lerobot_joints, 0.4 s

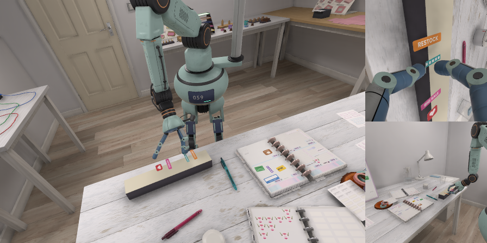R joints 26 44 129 -51 -49 36, 453 -86 811, 66 29 -69, 75 -28 60, 80, tips 0 -10 148, 18 10 147, -98 57 127. Torso joints 280. Base. Camera 942 23 1353, -78 -14 -62, -6 99 -14
{"j1.pos": 25.9, "j2.pos": 44.4, "j3.pos": 129.3, "j4.pos": -51.0, "j5.pos": -49.1, "j6.pos": 36.0, "grip.pos": 56, "thumb_x.pos": 0.0, "thumb_y.pos": -10.1, "thumb_z.pos": 148.4, "index_x.pos": 17.9, "index_y.pos": 10.2, "index_z.pos": 146.7, "middle_x.pos": -97.5, "middle_y.pos": 56.7, "middle_z.pos": 126.8, "t1.pos": 280.0, "forward.pos": 0.0, "left.pos": 0.0, "turn_left.pos": 0.0}

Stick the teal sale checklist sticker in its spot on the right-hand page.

{"j1.pos": 26.0, "j2.pos": 44.6, "j3.pos": 129.4, "j4.pos": -50.8, "j5.pos": -49.6, "j6.pos": 35.8, "grip.pos": 53, "thumb_x.pos": 0.0, "thumb_y.pos": -9.1, "thumb_z.pos": 148.4, "index_x.pos": 9.9, "index_y.pos": 5.2, "index_z.pos": 146.7, "middle_x.pos": -97.7, "middle_y.pos": 56.9, "middle_z.pos": 126.6, "t1.pos": 280.0, "forward.pos": 0.0, "left.pos": 0.1, "turn_left.pos": 0.0}
